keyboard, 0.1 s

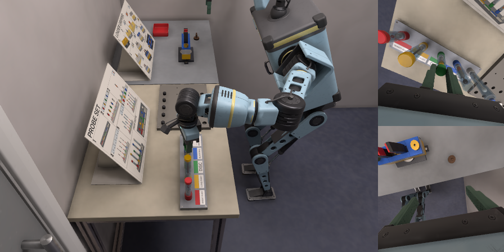R 109 717 1680, 0 100 0, -2 0 100, 110. L -6 811 713, 0 100 0, -31 0 95, 24. Base. Camera 935, 0 70 71, 100 0 0

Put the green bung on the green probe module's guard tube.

L> f3 w1 x24
